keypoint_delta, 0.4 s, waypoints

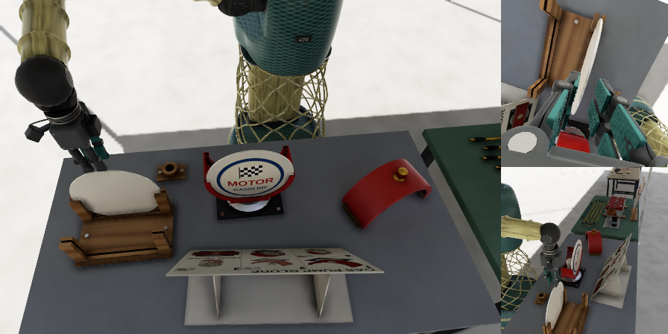R -356 633 463, 0 100 0, -12 0 99, 24. Camera 913, 1 82 57, 100 -1 0

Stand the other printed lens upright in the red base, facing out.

R499543500500499500500499500
